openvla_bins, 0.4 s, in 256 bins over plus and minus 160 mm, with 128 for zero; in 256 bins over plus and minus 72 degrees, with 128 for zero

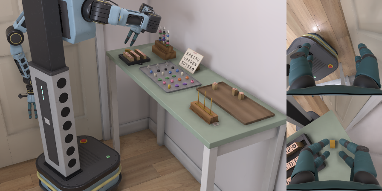R -85 -329 2205, -46 76 46, 10 -47 88, 24, tips 19 -20 131, 19 20 131, -19 20 131, -19 -20 131. L -686 101 2300, 1 88 47, -3 -47 88, 112, tips 19 66 131, 19 -66 131, -19 -66 131, -19 66 131. Base. Camera 1626, -1 -88 -47

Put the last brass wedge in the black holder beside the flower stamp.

104 130 129 125 142 101 63 128 126 128 128 129 128 128 130 128 128 127 128 128 128 128 128 128 128 255 128 128 128 128 128 128 128 128 128 128 128 128 128 128 128
